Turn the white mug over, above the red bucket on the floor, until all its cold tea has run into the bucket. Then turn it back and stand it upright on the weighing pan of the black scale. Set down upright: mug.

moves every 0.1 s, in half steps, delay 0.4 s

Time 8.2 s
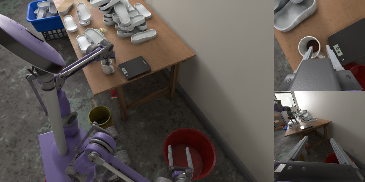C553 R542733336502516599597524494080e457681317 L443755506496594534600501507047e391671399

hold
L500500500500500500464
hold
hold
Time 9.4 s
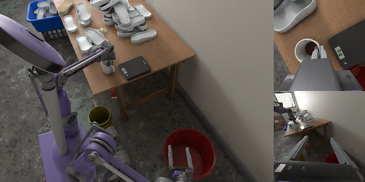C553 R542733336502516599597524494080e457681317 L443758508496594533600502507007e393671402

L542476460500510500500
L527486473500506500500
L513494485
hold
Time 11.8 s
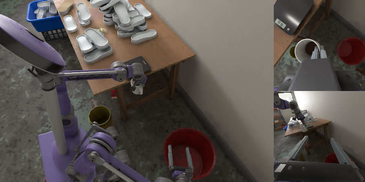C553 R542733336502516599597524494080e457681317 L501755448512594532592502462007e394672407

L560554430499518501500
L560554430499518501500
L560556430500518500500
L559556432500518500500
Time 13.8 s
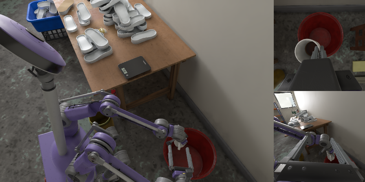C553 R542733336502516599597524494080e457681317 L570818372532594511547493412007e455719390

L548510462467500483500
L542508471467500483500
L536506481467500483500
L529504489465498485500
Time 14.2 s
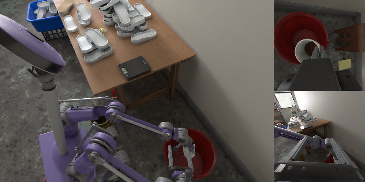C553 R542733336502516599597524494080e457681317 L583825359543589488542468415007e460733388

L525502496465498485500
L520500502467500483500
L515496508467500483500
L511494512467498483500
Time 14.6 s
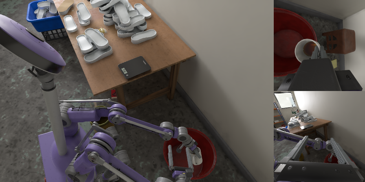C553 R542733336502516599597524494080e457681317 L592827352554577466537443427007e462742390

L506490514465500482500
L502488515465500482500
L497486519465500485500
L491484519465500485500
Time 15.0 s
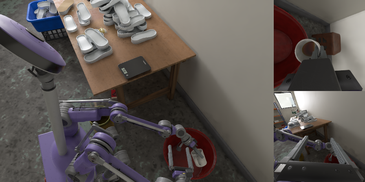C553 R542733336502516599597524494080e457681317 L596828352562559449529422444007e463748394

L488482519467500483500
L487478520467500483500
L485472519467500483500
L484466521467500483500
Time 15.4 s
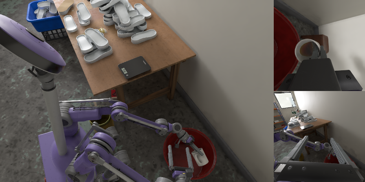C553 R542733336502516599597524494080e457681317 L596826356569536437518407467007e464752399

L484456521465500485500
L486450522465500485500
L486444525467500483500
L486438525467500483500
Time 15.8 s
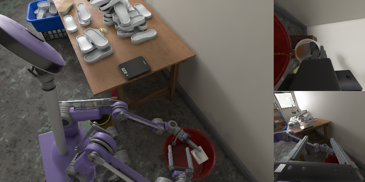C553 R542733336502516599597524494080e457681317 L593820360572510431505401491007e464757403

L487436523465500482500
L486436522465500482500
L483436525465500485500
L480436525465500485500
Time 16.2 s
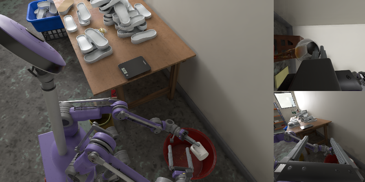C553 R542733336502516599597524494080e457681317 L590809365571484432493402516007e464759406

L477438525465500482500
L476442524465500482500
L477446522467500483500
L478450521470500486500
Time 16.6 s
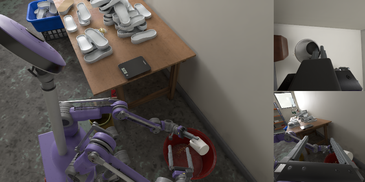C553 R542733336502516599597524494080e457681317 L586795370568458439482411541007e464760406

L484464515477500490500
L489478509485498492500
L496488504
L499496501497500497500
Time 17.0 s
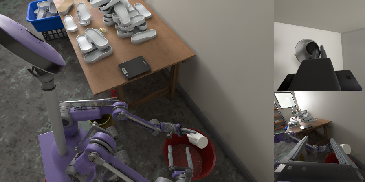C553 R542733336502516599597524494080e457681317 L581783376561437453471427561007e464760405

hold
L500498500
hold
hold
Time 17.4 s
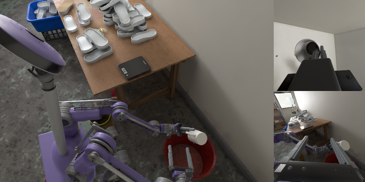C553 R542733336502516599597524494080e457681317 L579779377559430459468434567007e464759404

hold
hold
hold
hold
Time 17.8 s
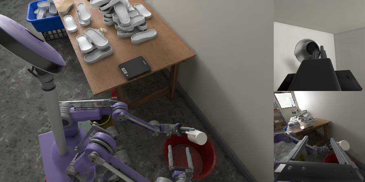C553 R542733336502516599597524494080e457681317 L579779378558430459468434568007e464760404

hold
hold
hold
hold
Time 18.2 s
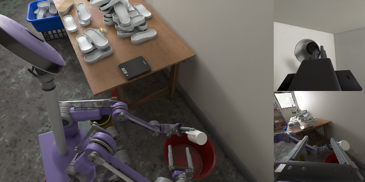C553 R542733336502516599597524494080e457681317 L579779378558430459468434568007e464760404

hold
hold
hold
hold
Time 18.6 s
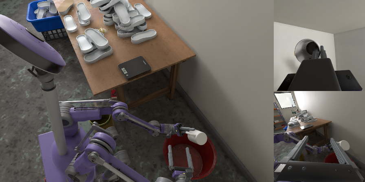C553 R542733336502516599597524494080e457681317 L579779378558430459468434568007e464760404

hold
hold
hold
hold
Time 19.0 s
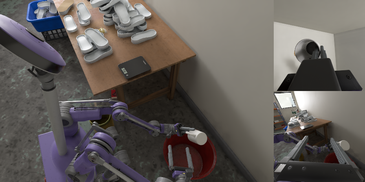C553 R542733336502516599597524494080e457681317 L579779378558430459468434568007e464760404

hold
hold
hold
hold
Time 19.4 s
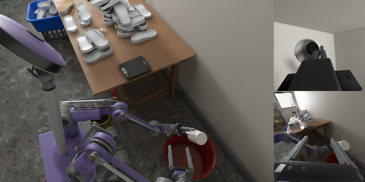C553 R542733336502516599597524494080e457681317 L579779378558430459468434568007e464760404

hold
hold
hold
hold
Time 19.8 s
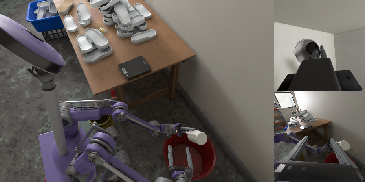C553 R542733336502516599597524494080e457681317 L579779378558430459468434568007e464760404

hold
L501492499501500501500
L503486494509500505500
L505478488519500509500
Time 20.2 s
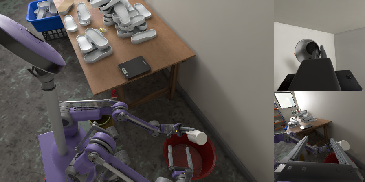C553 R542733336502516599597524494080e457681317 L579779378558430459468434568007e464760404

L506470484526500513500
L506468484530500514500
L508468483530502514500
L509468481530502514500
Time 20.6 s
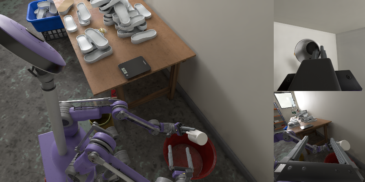C553 R542733336502516599597524494080e457681317 L580777377560434456470429564007e464756405

L507470480532500515500
L506472481532500515500
L508472483530500514500
L509474481530500514500
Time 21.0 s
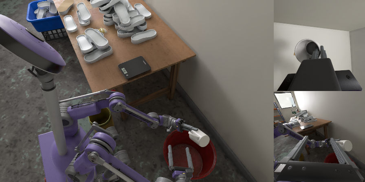C553 R542733336502516599597524494080e457681317 L581771373566453442479413545007e462738408

L508478483532500515500
L506480484532500515500
L504480487532500515500
L500482494530498514500
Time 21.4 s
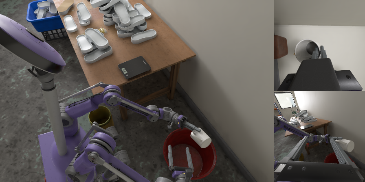C553 R542733336502516599597524494080e457681317 L583765369571478433490403522007e456722409

L496482504529498516500
L484480521531498517500
L472480537532496515500
L460480559530494514500
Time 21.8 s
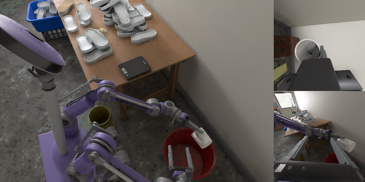C553 R542733336502516599597524494080e457681317 L584761365572504431502400496007e450710408

L451478577529494516500
L446478589526494516500
L444480589525494514500
L445482591525492514500
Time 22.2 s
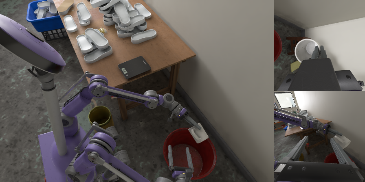C553 R542733336502516599597524494080e457681317 L580757371572530437515405473007e441699408

L445482591525492514500
L444482592523494516500
L445482593522494514500
L445484593522492514500
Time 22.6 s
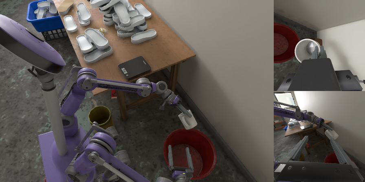C553 R542733336502516599597524494080e457681317 L568753391570550449528415455007e428687411

L445484593523492516500
L445484593523494516500
L444486595522494514500
L444486595521492516500
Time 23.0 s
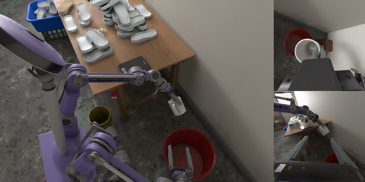C553 R542733336502516599597524494080e457681317 L555749411565566463540429442007e418681412

L444486595522492517500
L444486595522494517500
L444486595521494516500
L444488595521494516500
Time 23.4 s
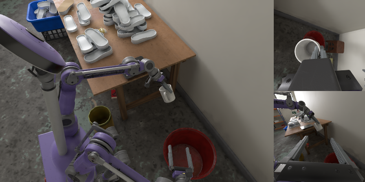C553 R542733336502516599597524494080e457681317 L543746432558579479551445434007e410677412

L442488596522494517500
L442488596519494517500
L442492596519492517500
L442498596519494517500
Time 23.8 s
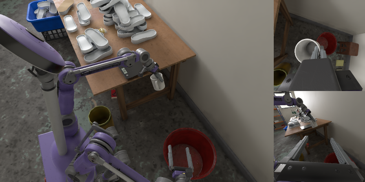C553 R542733336502516599597524494080e457681317 L528743455546589498561466429007e406676412

L442500593518494516500
L442506593516494515500
L442516591515496513500
L446526586509496511500
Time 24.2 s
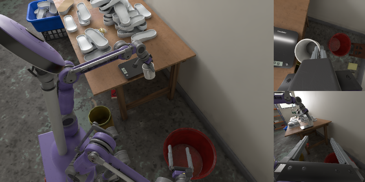C553 R542733336502516599597524494080e457681317 L517741474535593511567483428007e406676413

L453532576506496508500
L463536558
L474536538
L485530519
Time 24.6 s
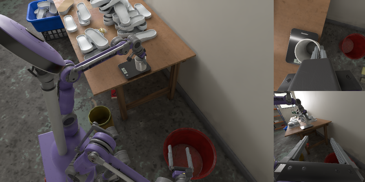C553 R542733336502516599597524494080e457681317 L502744496524594523571499430007e407677416

L493524507
L499518501
L499512501
L500504500501500501500
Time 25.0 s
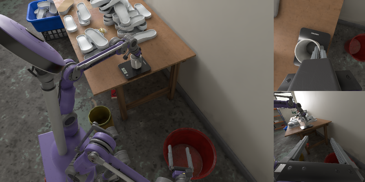C553 R542733336502516599597524494080e457681317 L496752505523594525572501430007e408678418

L500504500
hold
hold
hold
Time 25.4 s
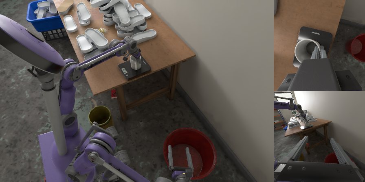C553 R542733336502516599597524494080e457681317 L496755506522594525572502430007e408678419

hold
hold
hold
hold
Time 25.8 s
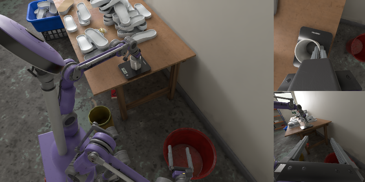C553 R542733336502516599597524494080e457681317 L496755506522594525572502430007e408678419

hold
hold
hold
hold
